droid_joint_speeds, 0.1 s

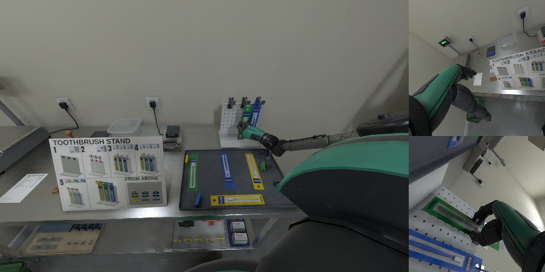R joints 51 83 -99 79 77 50 -79, 498 -567 167, 87 -49 3, 49 87 0, 21, tips 14 29 124, 24 65 125, 6 65 125, -10 43 56, -22 41 51. L joints 78 58 -34 107 69 -107 34, 459 292 485, 0 1 -100, -100 0 0, 96, tips 15 12 123, 21 -106 124, 4 -106 125, -13 -107 122, -28 -104 102. Torso joints 431. Base. Head -31 39. Camera 75 -45 602, 66 -41 -63, -52 -85 0

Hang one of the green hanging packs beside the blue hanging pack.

[0.03, -0.18, 0.04, -0.31, -0.13, -0.03, 0.21, 0.93, 0.000, 0.000, 0.000, 0.000, 0.000, 0.000, 0.000, 0.000, 0.000, 0.000, 0.000, 0.000, 0.000, 0.000, 0.000, 0.00, 0.00, 0.00, 0.00, 0.00, 0.00, 0.00, 0.00, 0.000, 0.000, 0.000, 0.000, 0.000, 0.000, 0.000, 0.000, 0.000, 0.000, 0.000, 0.000, 0.000, 0.000, 0.000, 0.000, 0.000, 0.000, 0.00, 0.00, 0.00]
